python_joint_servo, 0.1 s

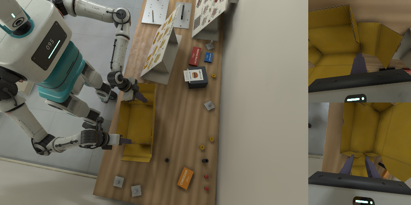R joints 27 32 -15 106 42 -99 99, 525 -263 892, 35 16 -92, 90 23 38, 44. L joints 81 10 -102 90 51 -76 105, 541 0 862, 49 3 -87, -25 96 -11, 0. Torso joints 389. Base. Camera 738 -308 1815, -14 31 -94, 95 31 -4
right.servo_j([0.479, 0.552, -0.254, 1.842, 0.732, -1.726, 1.730])
right.gripper.move(0.044)
left.servo_j([1.407, 0.181, -1.776, 1.564, 0.887, -1.320, 1.824])
left.gripper.move(0.000)
torso.move(0.389)
base.move(0.000, 0.000, 0.000)

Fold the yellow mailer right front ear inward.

right.servo_j([0.627, 0.491, -0.329, 1.621, 0.740, -1.786, 1.689])
right.gripper.move(0.045)
left.servo_j([1.405, 0.178, -1.776, 1.554, 0.891, -1.317, 1.818])
